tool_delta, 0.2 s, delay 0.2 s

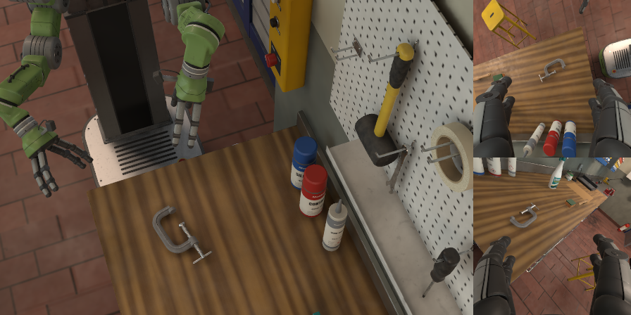R -474 1609 922, 63 51 -59, -42 -42 -80, 126, tips 18 -74 147, 18 74 147, -18 74 147, -18 -74 147. L -160 1417 957, -25 92 -29, -9 27 96, 126, tips 18 73 147, 18 -73 147, -18 -73 147, -18 73 147. Camera 1818, -2 86 52, 100 2 0

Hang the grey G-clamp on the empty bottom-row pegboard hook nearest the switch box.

R500500500 L503500550502492525493t500493500i500506500m500506500r500494500
